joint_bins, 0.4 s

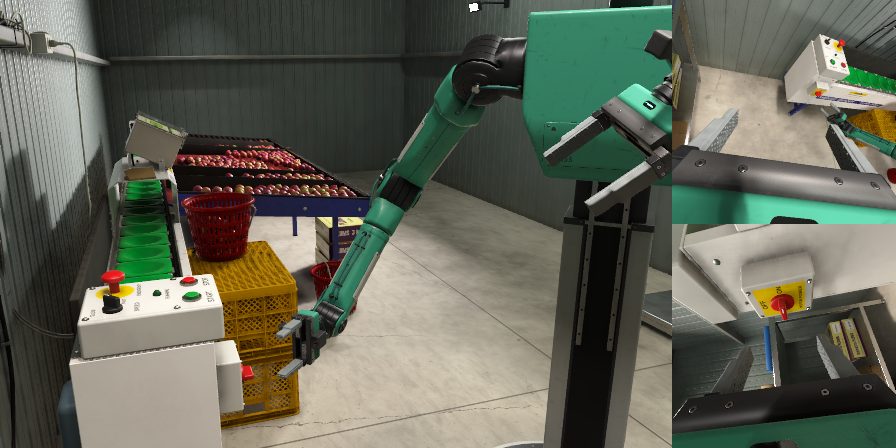R joints -31 36 -1 64 23 55 -72, 334 -583 718, 100 0 2, 2 1 -100, 80. L joints 54 24 -43 117 -111 78 21, 539 -24 1180, 23 -74 -63, -81 -51 30, 110. Torso joints 737. Camera 1273 36 1316, -85 -44 -27, -46 89 -1

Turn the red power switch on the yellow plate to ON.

120 125 131 131 128 132 126 185 128 128 128 128 128 128 128 255 128
